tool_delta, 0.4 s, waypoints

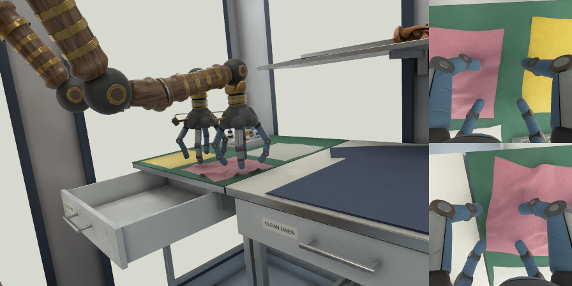R 67 239 1014, 0 100 0, 15 0 99, 98, tips 0 -59 179, 59 0 178, 0 59 179, -59 0 179. L -69 244 1186, -4 100 6, -99 -5 15, 110, tips 0 66 178, 63 0 178, 0 -64 178, -65 0 178. Base. Camera 1083, -2 17 99, 99 11 0

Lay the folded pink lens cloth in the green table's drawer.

R506501506500500505499t500500500i500500500m500501500r499500500 L514476500503503506491t500495499i498500500m500505500r504500500 B500500500
